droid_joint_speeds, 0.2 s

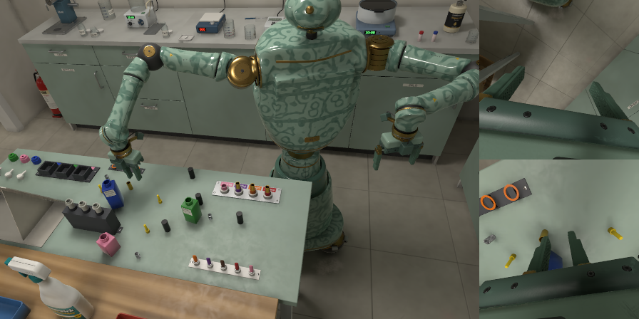R joints 45 113 -76 87 133 -67 14, 211 -690 75, 0 1 -100, 46 89 0, 30. L joints 97 51 -91 124 123 -108 108, 399 198 133, 0 0 -100, 0 100 0, 110. Torso joints 321. Base. Camera 1125 -323 952, -72 2 -69, 12 99 -9

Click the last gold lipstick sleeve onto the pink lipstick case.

[0.05, -0.26, -0.15, -0.63, 0.20, -0.08, -0.39, 0.73, 0.00, 0.00, 0.00, 0.00, 0.00, 0.00, -0.01, 0.00, 0.000, 0.000, 0.000, 0.00]
